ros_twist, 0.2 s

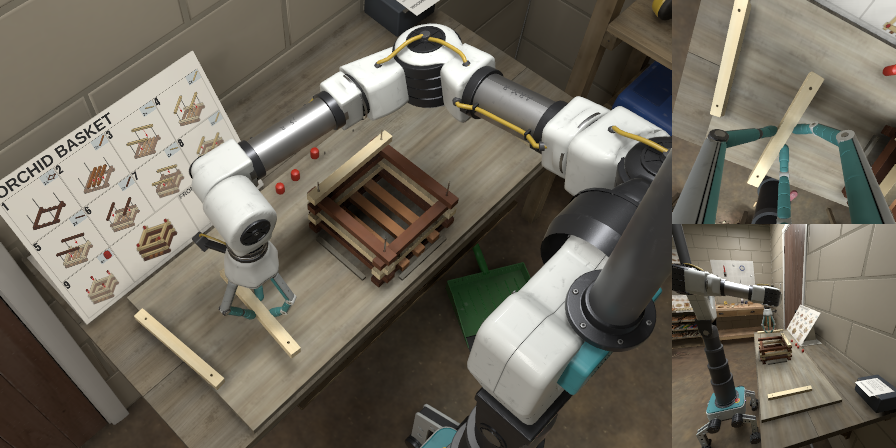R 423 132 82, 0 0 -100, -10 -100 0, 26, tips 0 -17 199, 18 10 200, -17 10 200. Base. Camera -75 430 1264, 38 -36 -85, -70 -71 -1

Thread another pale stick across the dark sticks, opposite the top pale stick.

twist: {linear: {x: -0.040, y: -0.108, z: 0.215}, angular: {x: 0.01, y: -0.01, z: -1.08}}
gripper: {position: 0.011}
thumb: {thumb_x: 0.000, thumb_y: 0.000, thumb_z: 0.000}
index: {index_x: 0.000, index_y: 0.000, index_z: 0.000}
middle: {middle_x: 0.000, middle_y: 0.000, middle_z: 0.000}
cmd_vel: {linear: {x: 0.000, y: 0.000}, angular: {z: 0.00}}
